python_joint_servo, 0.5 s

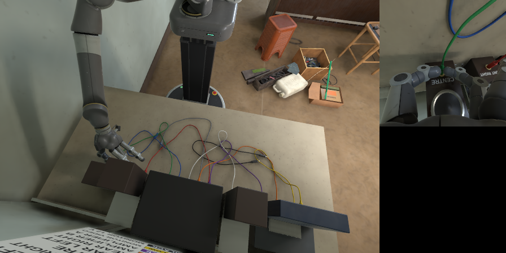R joints 47 74 29 79 11 14 -149, 754 -230 42, 54 20 -82, -6 98 21, 4, tips 0 -16 158, 30 126 156, 0 11 161, -30 126 156. Torso joints 897. Base. Camera 876 158 863, -42 -10 -90, -22 98 0
arm.servo_j([0.819, 1.292, 0.508, 1.381, 0.186, 0.246, -2.607])
arm.gripper.move(0.004)
arm.move_thumb(0.000, -0.016, 0.158)
arm.move_index(0.030, 0.126, 0.156)
arm.move_middle(0.000, 0.011, 0.161)
arm.move_ring(-0.030, 0.126, 0.156)
torso.move(0.897)
base.move(0.000, 0.000, 0.000)

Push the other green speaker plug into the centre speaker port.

arm.servo_j([0.960, 1.385, 0.662, 1.415, 0.129, 0.166, -2.736])
arm.gripper.move(0.015)
arm.move_thumb(0.000, -0.020, 0.157)
arm.move_index(0.030, 0.124, 0.156)
arm.move_middle(0.000, 0.019, 0.160)
